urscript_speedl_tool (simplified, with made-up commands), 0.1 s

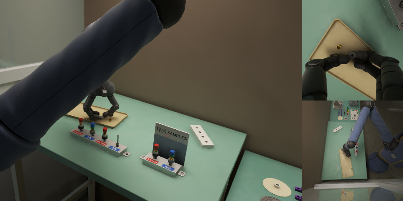R -180 487 966, 0 100 1, -96 1 -29, 11, tips 0 -18 158, 15 17 160, -15 14 159. Base. Camera 501, 3 37 93, 100 -9 0

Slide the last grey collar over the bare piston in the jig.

speedl(in_tool([0.090, -0.005, -0.104, -0.01, 0.01, -0.35]), a=5)
rq_move(243)
set_thumb([0.000, 0.000, 0.000])
set_index([0.000, -0.011, -0.002])
set_middle([0.000, -0.010, 0.008])
set_base([0.000, 0.000, 0.00])
